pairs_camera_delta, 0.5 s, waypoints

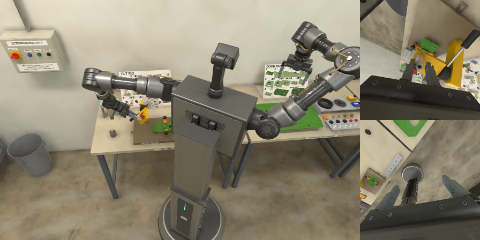R 578 -212 1199, -3 70 71, 88 36 -32, 110. L -308 -25 1592, 69 44 57, -30 -55 78, 28. Base. Camera 1341, 3 -70 -71

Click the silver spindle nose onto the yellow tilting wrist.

R: position x=+0 y=+0 z=+0 rotation rx=+0.0 ry=+0.0 rz=+0.0 | L: position x=-46 y=-25 z=-11 rotation rx=-10.7 ry=-10.8 rz=-7.0 | base forward=+0 left=+0 turn_left=+0.0
